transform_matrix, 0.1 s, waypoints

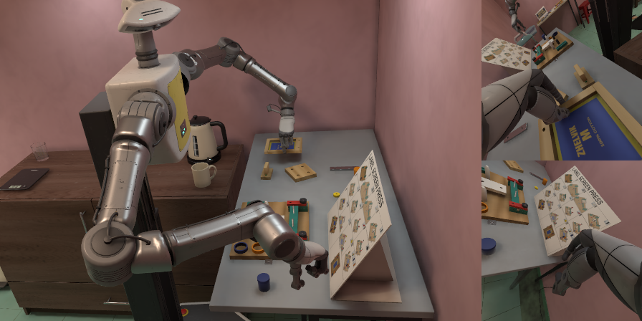R 464 -440 152, 0 -1 -100, 74 67 0, 17, tips 16 27 122, 17 75 123, 7 47 80, -11 43 71. L 460 475 79, 0 1 -100, 11 99 0, 1, tips 17 -38 134, 17 -64 135, 7 -48 70, -11 -45 62. Base. Camera 400 -1259 922, -7 89 -45, 99 3 -11
right matrix: -0.673 0.740 0.001 0.464 0.740 0.673 -0.005 -0.440 -0.005 -0.003 -1.000 0.152; gripper: 0.017; thumb: 0.016 0.027 0.122; index: 0.017 0.075 0.123; middle: 0.007 0.047 0.080; ring: -0.011 0.043 0.071
left matrix: -0.994 0.113 -0.002 0.460 0.113 0.994 0.005 0.475 0.003 0.005 -1.000 0.079; gripper: 0.001; thumb: 0.017 -0.038 0.134; index: 0.017 -0.064 0.135; middle: 0.007 -0.048 0.070; ring: -0.011 -0.045 0.062
base: 0.000 0.000 0.000

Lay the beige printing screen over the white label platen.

right matrix: -0.684 0.729 0.002 0.465 0.729 0.684 -0.003 -0.441 -0.003 -0.001 -1.000 0.152; thumb: 0.016 0.028 0.122
left matrix: -0.992 0.126 0.005 0.447 0.126 0.992 -0.003 0.360 -0.005 -0.002 -1.000 0.090; gripper: 0.000; thumb: 0.020 -0.073 0.118; index: 0.024 -0.031 0.119; middle: 0.007 -0.048 0.069; ring: -0.011 -0.046 0.060
